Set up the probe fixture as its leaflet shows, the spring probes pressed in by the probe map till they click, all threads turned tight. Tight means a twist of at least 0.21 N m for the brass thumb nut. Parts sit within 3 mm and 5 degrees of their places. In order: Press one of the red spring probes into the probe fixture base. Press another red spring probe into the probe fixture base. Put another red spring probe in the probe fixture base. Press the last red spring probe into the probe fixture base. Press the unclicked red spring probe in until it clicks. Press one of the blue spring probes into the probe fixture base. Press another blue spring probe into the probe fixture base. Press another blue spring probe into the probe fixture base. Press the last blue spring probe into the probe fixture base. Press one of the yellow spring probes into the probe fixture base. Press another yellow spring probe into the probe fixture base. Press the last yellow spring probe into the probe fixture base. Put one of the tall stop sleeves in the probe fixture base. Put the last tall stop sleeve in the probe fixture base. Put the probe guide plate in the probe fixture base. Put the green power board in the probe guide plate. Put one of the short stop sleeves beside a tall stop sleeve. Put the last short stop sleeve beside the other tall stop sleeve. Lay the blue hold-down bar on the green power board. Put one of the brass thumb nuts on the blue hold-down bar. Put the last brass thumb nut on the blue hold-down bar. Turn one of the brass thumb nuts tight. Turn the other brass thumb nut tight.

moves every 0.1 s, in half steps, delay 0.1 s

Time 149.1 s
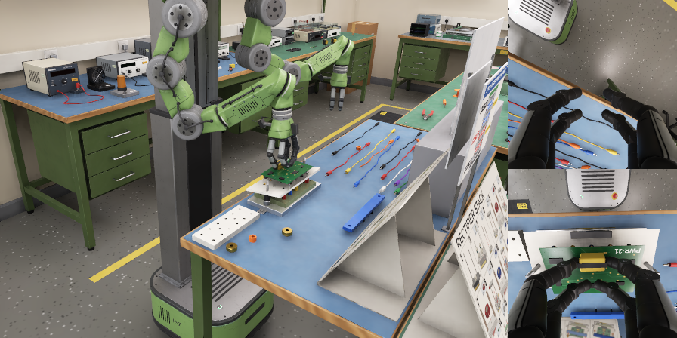C525 R527639558510599493558500581037t518474647i518527647m482510642r482490642e452610567 L594635704500600500516500599030t519523646i518477647m482477646r482523646e532591662

R492514503493502493500i499484496m500501501r500498501
R492512503i499484495
hold
hold
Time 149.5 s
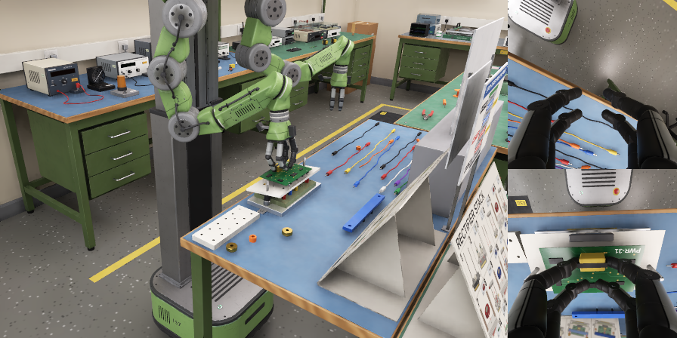C525 R527642559512599490559501581037t518474647i518527647m482512643r482488643e449611567 L594635704500600500516500599030t519523646i518477647m482477646r482523646e532591662

hold
R499500499499500496500
R497500500499500493500
R497504500
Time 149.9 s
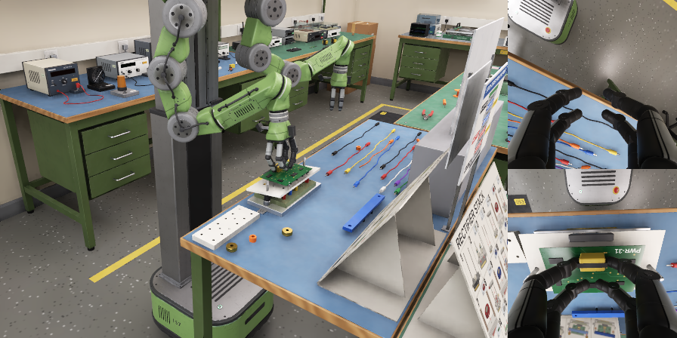C525 R527642559514598489559500581037t518474647i518527647m482511643r482488643e448612567 L594635704500600500516500599030t519523646i518477647m482477646r482523646e532591662

R496506499
R499510496501500501500
R500512497
R500512497503500503500
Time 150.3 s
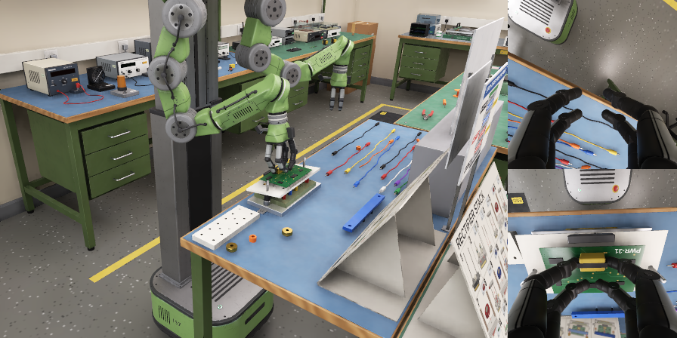C525 R527644558515598490559500581037t518474647i518527647m482511643r482488643e447612567 L594635704500600500516500599030t519523646i518477647m482477646r482523646e532591662

R500510497
R500508497501500501500
R500506497500500503500
Ri499484496
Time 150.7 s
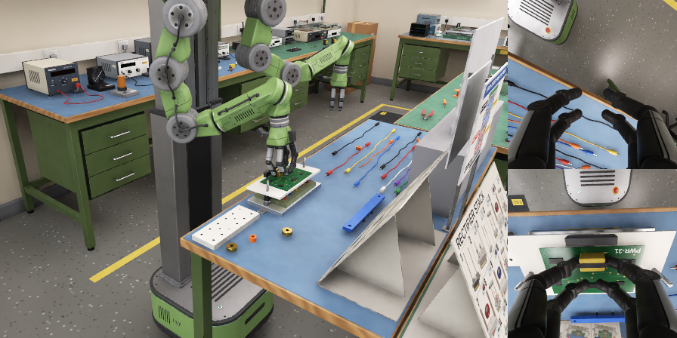C525 R527646558513599491559500581037t518474647i518527647m482511643r482488643e447613567 L594635704500600500516500599030t519523646i518477647m482477646r482523646e532591662

Ri499484496
R497498500i499484496
Ri499484495
Rt500508498i499488497 L501500499i500501499
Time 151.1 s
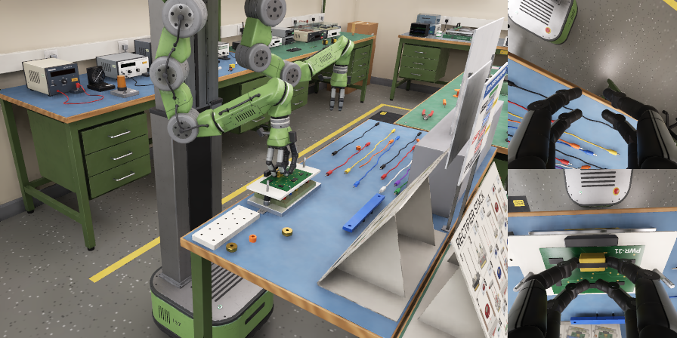C525 R527646558512599491559500581037t518474647i518527647m482511643r482488643e448613567 L594635704500600500516500599030t519523646i518477647m482477646r482523646e532591662

Rt500503499i500496499 L523506492501496499500i500501499m500501500
Rt500499500i500501500m500501500 L548516480501490499500i500501500
Rt500499500i500501500m500502500r500498500 L562530458500486500500
R499496499t500498500i500502500m500503500r500497500 L564540434499482499500
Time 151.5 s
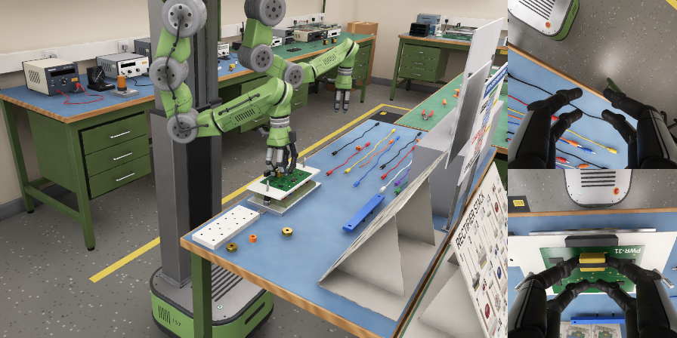C525 R527646558512599491559500581040t518473647i518528647m482512643r482488643e448613567 L600637701500600500511500599029t519523646i518478646m482477646r482523646e535592663

R499478499t500498500i500502500m500503500r500496500 L551544413500480497500
R499460493501502499500t500495500i500505500m500508501r500491501 L537544401500482497500
R503460460501512499500t500494499i500505499m500516502r500485502 L526544395500482497500
R509474424503520500500t500497500i500503500m500515503r500486503 L522544397499482499500
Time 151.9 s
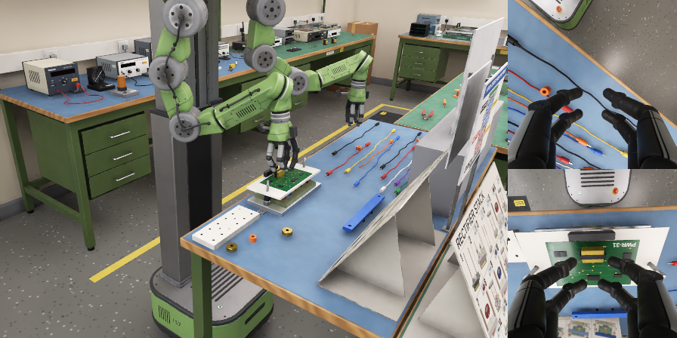C525 R528641557513599491560499580047t518469647i518532647m482517644r482482644e449612567 L611647683500600500498500600029t519523646i518478647m482478646r482523646e539597659

R513488397504526501500i500500499m500512502r500489502 L522542403499484499500
R517494387506528500500t500501500i500499500 L522538411499486499500
R517496384504528499500r500497501 L516530431499488499500
R516496386503528500500m500502500 L509518455499492499500
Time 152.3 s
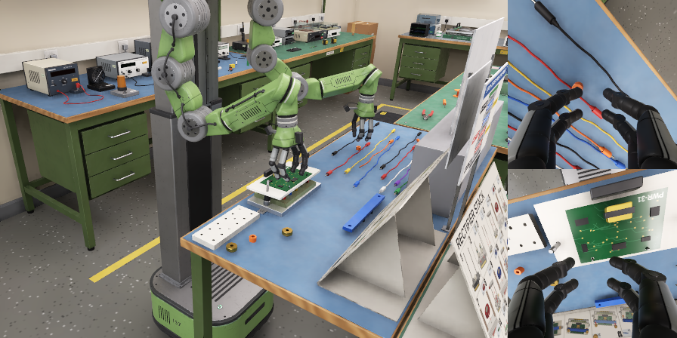C525 R531638535511599493574497567050t518467647i518533646m482531646r482469646e458610565 L616656664499600500487500599029t519523646i518478647m482478646r482523646e540601652

R516496386503530500500 L503508477499496499500
R512496384503530500500 L499500493
R499496385503530500500
R481496390501532501500
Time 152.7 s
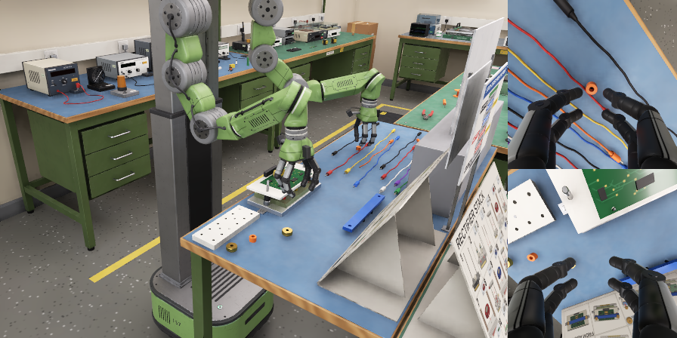C525 R534638512509599494586495550049t518468647i518533647m482532646r482468647e469608556 L617658659500600500484500599029t519523646i518478647m482478646r482523646e541602651

R455496398500532500500
R432496409501530499500 L497498500
R415498418503530500500
R410498423501530501500
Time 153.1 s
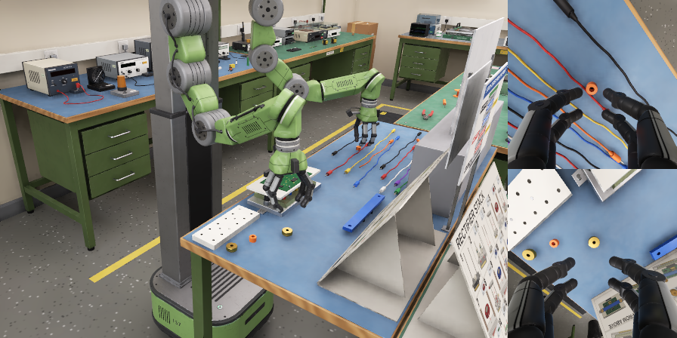C525 R524637491508600495595494530049t518468647i518533647m482532646r482468647e472606547 L617658659500600500484500599029t519523646i518478647m482478646r482523646e540602651

R406498430501530501500
R404496435503528503500
R400496442503528503500e473482482 Le501502499
R397498447501530501500
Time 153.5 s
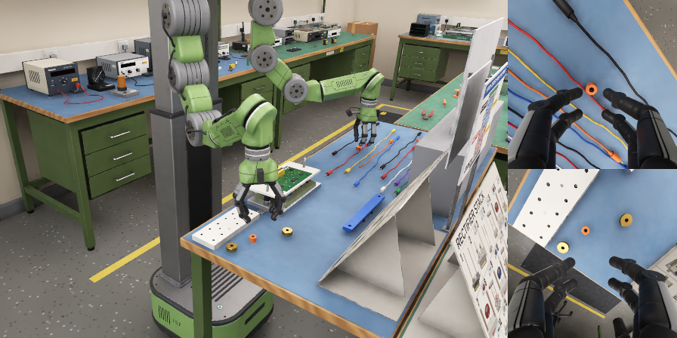C525 R504637476506600496599494509049t518467647i518533647m482532646r482468647e467605541 L617658659500600500484500599029t519523646i518478647m482478646r482523646e540602651

R393498454501530501500
R391498459503530503500
R388496464503528503500
R388496470503528503500
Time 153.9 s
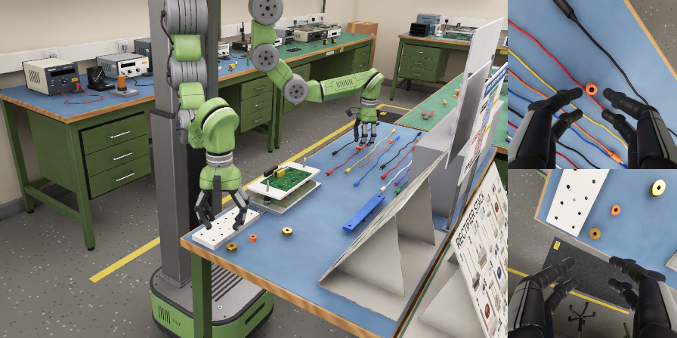C525 R485637468505600497599495489049t518467647i518533647m482532646r482468647e460603538 L617657659500600500484500599029t519523646i518478647m482478646r482523646e540602651

R386498476501530504500
R386496481501530504500
R384496485503530503500
R385496490503530503500
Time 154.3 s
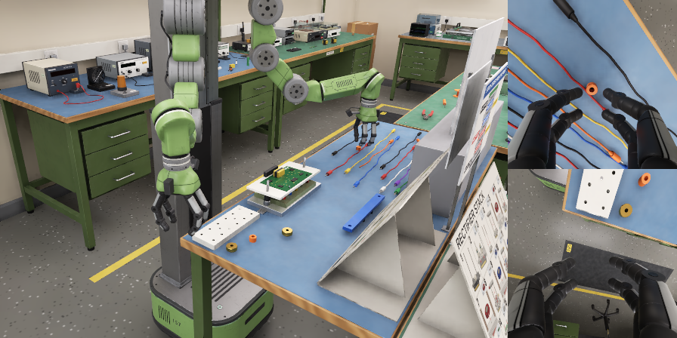C525 R458636462503600498594496466049t518467647i518533647m482532646r482468647e454601535 L617657659500600500484500599029t519523646i518478647m482478646r482523646e540602651

R385498495501528504500
R385498504500528503500
R397498524500530503500
R412498542501528504500
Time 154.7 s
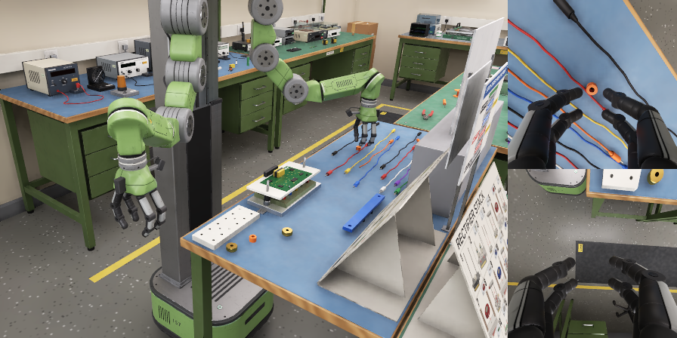C525 R434636461502600499585498447049t518467647i518533647m482532646r482468647e446600533 L617657659500600500484500599029t519523646i518478647m482478646r482523646e540602651

R440498545503522503500
R466496537501514501500
R486498523
hold
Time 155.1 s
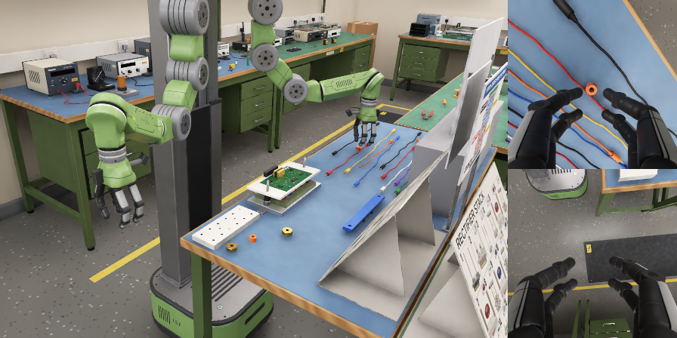C525 R423636469501600500577499436049t518467647i518533647m482532646r482468647e443600538 L617657659500600500484500599029t519523646i518478647m482478646r482523646e540602651

hold
hold
hold
hold
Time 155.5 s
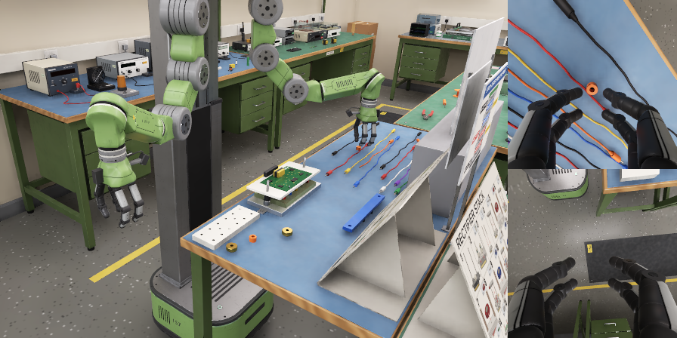C525 R423636470500600500577500436049t518467647i518533647m482532646r482468647e443600539 L617657659500600500484500599029t519523646i518478647m482478646r482523646e540602651

L501516501e503514500
L504530501e503516500
L503530500
L503520500
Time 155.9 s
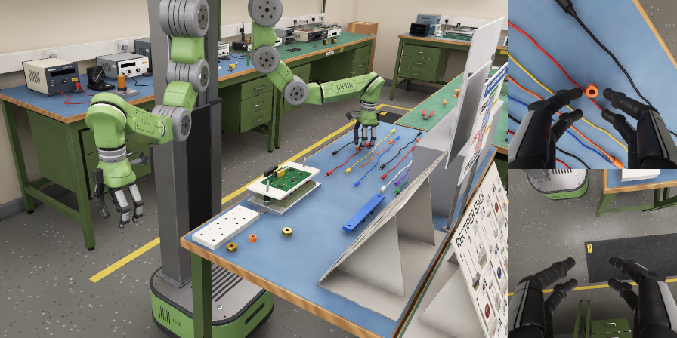C525 R423636470500600500577500436049t518467647i518533647m482532646r482468647e443601539 L617661659500600500484500599029t519523646i518478647m482478646r482523646e541604651

L499512501
hold
hold
L499500501i500499500
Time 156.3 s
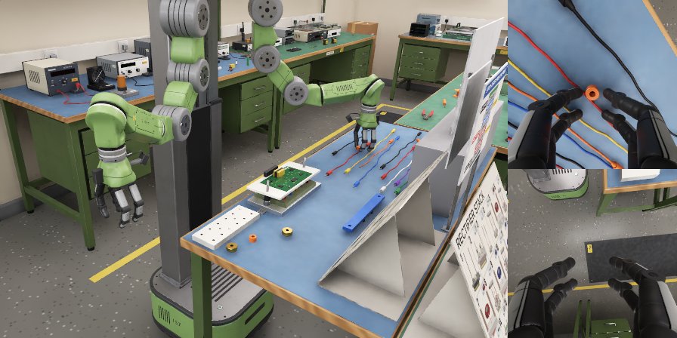C525 R423636470500600500577500436049t518467647i518533647m482532646r482468647e443601539 L617663659500600500484500599028t519523646i518478647m482478646r482523646e541604651

Lt500498500i500503500m500502500r500498500
L500500500500498500500t500496500i500505500m500504500r500496500
hold
Lt500496500i500505500m500504500r500496500
L499500501500502500500t500496500i500504500m500504500r500496500
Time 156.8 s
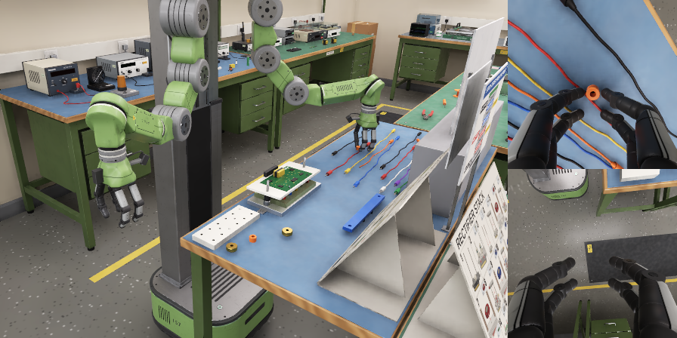C525 R423636470500600500577500436049t518467647i518533647m482532646r482468647e443601539 L617663659500600500483500599023t519520646i518481646m482480646r482521646e541604651

Lt500496500m500504500r500496500
Lt500499499i500503499m500502499r500498499
L499496501t500495498i500510496m500508497r500492497
L499488501t500490496i500517493m500514494r500486494
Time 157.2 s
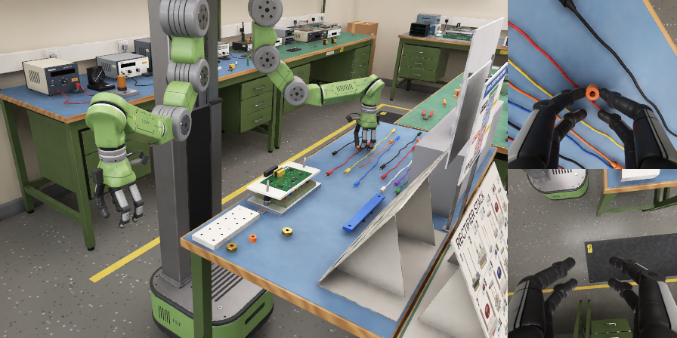C525 R423636470500600500577500436049t518467647i518533647m482532646r482468647e443601539 L617663659500600500484500599017t519516646i518483647m482484646r482516646e541604651

L499472496t500488496i500517493m500514494r500485494
L496460487500498500500t500487496i500517494m500511496
L486462455500492500500t500487495
L476474419500488500500t500488495i500517493
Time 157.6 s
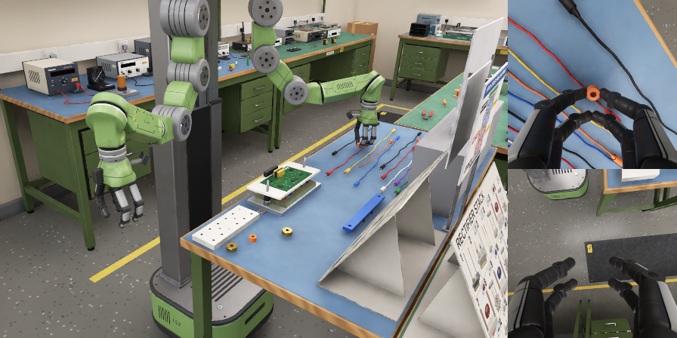C525 R423636470500600500577500436049t518467647i518533647m482532646r482468647e443601539 L617660658500600500484500599013t519516646i518486646m482494642r482506642e541604650

L472482401500488500500i500517493m500506498r500494498
L472482398500488500500t500490496i500515494m500504498r500495499
L472482398500486500500t500491497i500514495m500503499r500496499
L472482398499486501500t500492497i500513495m500502499r500497499
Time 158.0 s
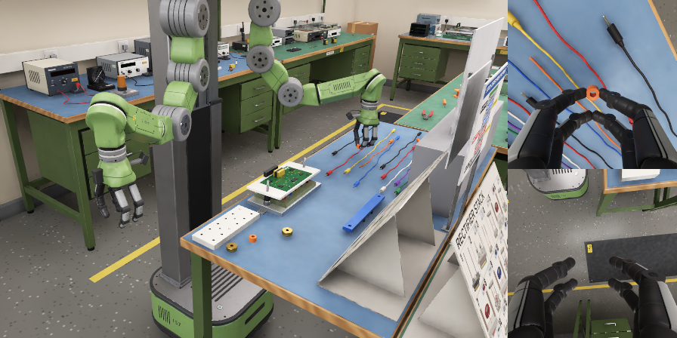C525 R423636470500600500577500436049t518467647i518533647m482532646r482468647e443601539 L612654639501600501475500597013t519515646i518486646m482494643r482507643e536605645

L471480399499486501500i500512495m500501499r500498499
L469480401499486501500t500493497i500510496m500501500r500500499
L465482402497486500500t500494497m500499500r500501500
L461482404497486500500t500494498i500509497
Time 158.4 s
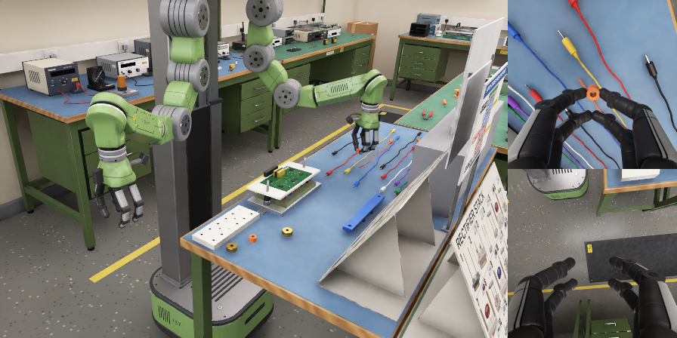C525 R423636470500600500577500436049t518467647i518533647m482532646r482468647e443601539 L606650617500600501465499594014t519516646i518486646m482493643r482507643e534605639

L455480406499486501500t500493497i500510496m500501499r500499500
L449480409499486501500t500490496i500514494m500505498r500495498
L437480422497486500500t500489496i500515494m500506498r500494498
L424480437497486500500t500488496i500516494m500507498r500493498
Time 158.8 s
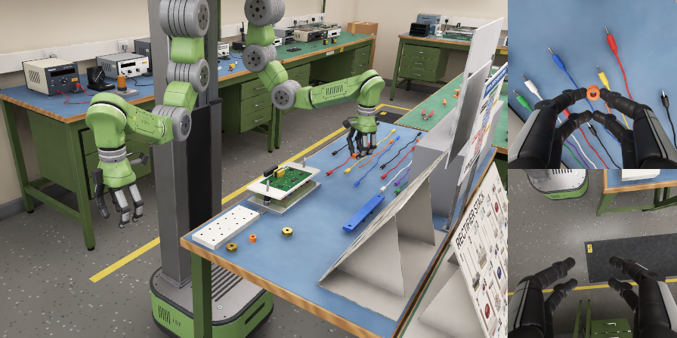C525 R423636470500600500577500436049t518467647i518533647m482532646r482468647e443601539 L597646597501600501456499590014t519516646i518486646m482493643r482507643e532604634

Re500502500 L408480459499486501500m500506498r500494498e455496508
L398480477499486501500t500489496i500515494m500505498r500495498
L395482488499486501500t500492497i500513495m500502499r500498499
L397484490499486501500t500494498i500510497m500499500r500501500
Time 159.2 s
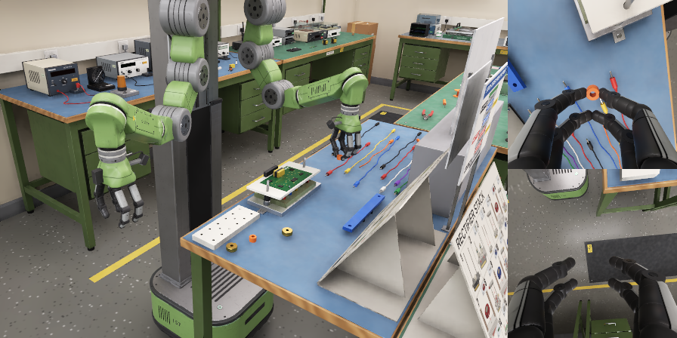C525 R423636470500600500577500436049t518467647i518533647m482532646r482468647e443601539 L579642587501600501447500585013t519515646i518486646m482494643r482506643e523604635

L402486490500488503500t500495499i500508498m500498501r500502501
L412488491500490503500t500496498i500507498m500497501r500503501
L434490496500492503500t500496498i500506498m500497501r500503501
L456492498500494503500t500497498i500505498m500496501r500504501
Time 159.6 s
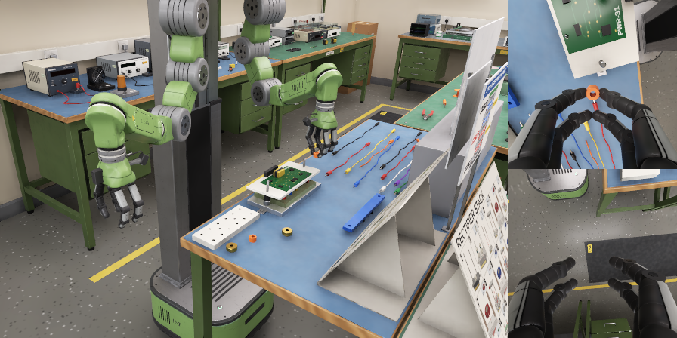C525 R423636470500600500577500436049t518467647i518533647m482532646r482468647e443601538 L558639584501600500439501579014t519516647i518485647m482492644r482508644e514604641

L477496500
Lt500493498i500509496m500502499r500498499
L500500503499500501500t500490497i500514495m500508497r500492497
Lt500487495i500518493m500512495r500488495
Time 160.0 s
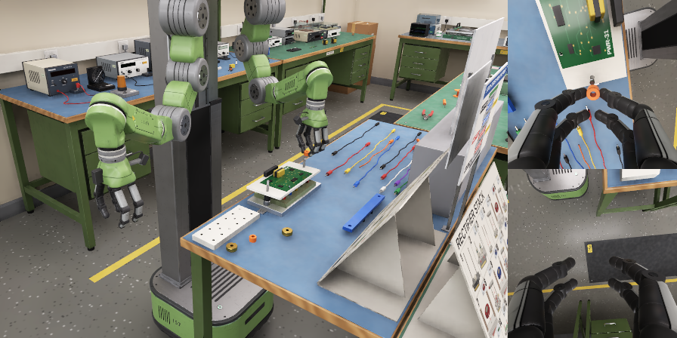C525 R423636470500600500577500436049t518467647i518533647m482532646r482468647e443601538 L552638583500600500437500578014t519516646i518485647m482489645r482511645e512603643

Li500517493m500509496
L499500501t500490497i500514495m500504499r500496499
L493500496t500492497i500511496m500501500r500499500
L487502487500502500500t500493498i500510497m500500501r500500501
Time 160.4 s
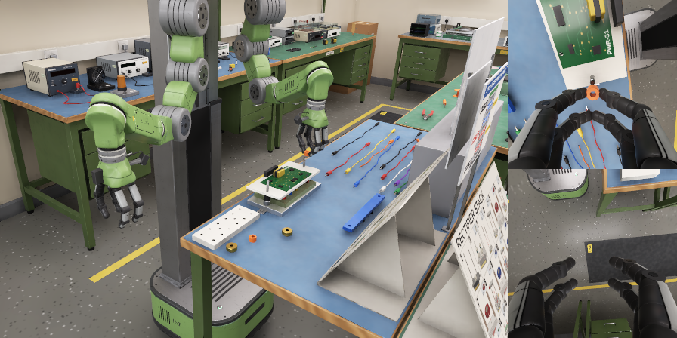C525 R423636470500600500577500436049t518467647i518533647m482532646r482468647e443601538 L552638583500600500437500578013t519515646i518486647m482494643r482506643e512603643

L490504490t500495498i500508497m500498501r500502501e500498497
L496504499t500496498i500506498m500497501r500503501e497498503
L500506503t500496499i500505498m500496501r500504501e497500506
L500510503t500497499i500504498m500496501r500504501e497502506
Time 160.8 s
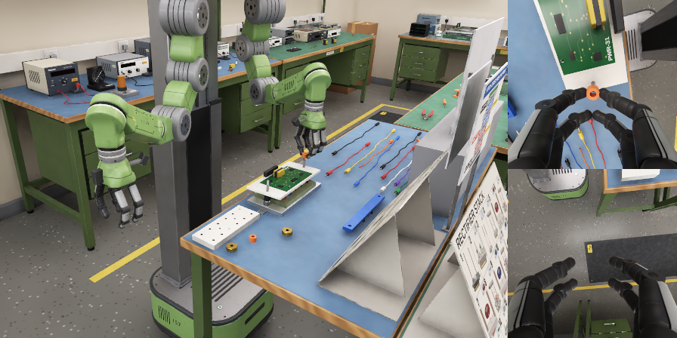C525 R423636470500600500577500436049t518467647i518533647m482532646r482468647e443601538 L550638581500600500438500578014t519516647i518485647m482492644r482508644e512603642

L500526503i500504499e496508507
L500542503i500505499
L500542503t500495498i500507498m500501500r500499500
L500530503t500494498i500508497m500503499r500497499
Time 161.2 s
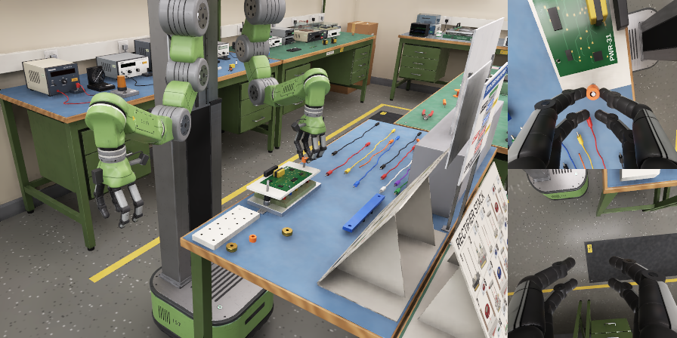C525 R423636470500600500577500436049t518467647i518533647m482532646r482468647e443601538 L550643581500600500438500578015t519516647i518485647m482489645r482512645e512605643

L500514503
L500504503t500495498m500501499r500499499
Li500506498
Lm500499500r500501500
